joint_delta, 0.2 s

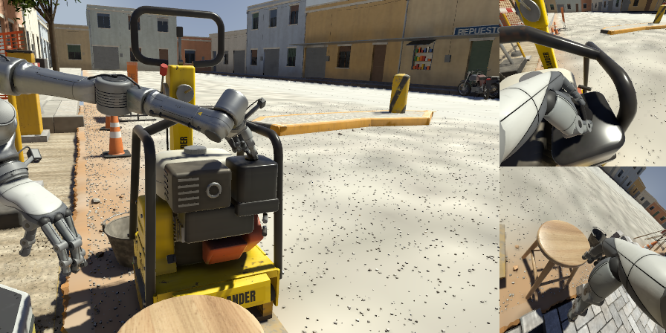R joints 77 43 -75 97 -130 73 -104, 654 -64 687, 0 0 -100, 100 0 0, 104, tips 9 -10 133, 25 112 135, 7 113 135, -11 113 131. L joints 77 36 -82 26 54 -94 156, 798 570 760, 35 39 -85, 74 -67 0, 20, tips 15 -26 134, 17 -76 135, 7 -47 78, -11 -43 69. Torso joints 487. Camera 1203 -503 1032, -34 90 -26, 93 36 3

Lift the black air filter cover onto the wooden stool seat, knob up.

R500500500500500500500500 L496488559478443494482485t502479494i503520494m500500497r500500497
